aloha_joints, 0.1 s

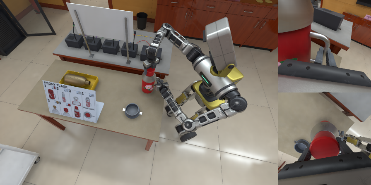R joints 119 69 -108 119 103 -93 126, 368 -290 264, 1 0 -100, -98 -21 0, 74. L joints 51 0 -91 86 -92 21 -39, 271 -278 110, -18 -92 -34, -98 19 0, 12. Torso joints 364. Base. Camera 724 345 1089, -21 -49 -85, -93 36 2
[0.891, -0.008, -1.592, 1.496, -1.614, 0.364, -0.682, 0.11, 2.078, 1.198, -1.893, 2.071, 1.796, -1.619, 2.204, 0.67, 0.364, 0.000, 0.000, 0.000]

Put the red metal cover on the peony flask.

[0.892, -0.009, -1.592, 1.495, -1.618, 0.363, -0.676, 0.00, 2.048, 1.201, -1.908, 2.074, 1.773, -1.591, 2.200, 0.55, 0.364, 0.000, 0.000, 0.000]
